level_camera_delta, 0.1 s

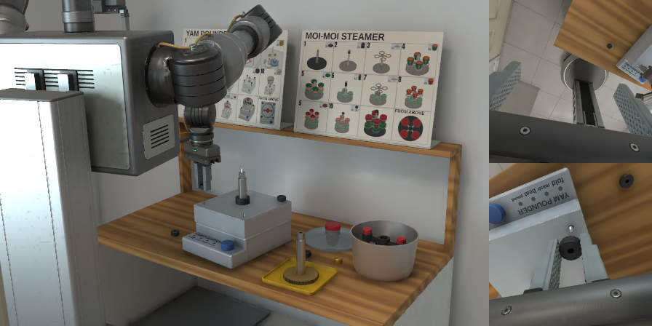R -131 517 1617, 0 100 0, -65 0 76, 23. L -414 113 1836, 0 100 0, 92 0 -39, 110. Camera 703, -1 27 96, 100 3 0

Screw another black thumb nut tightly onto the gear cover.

R499504500500500500477 L500500500500500500500
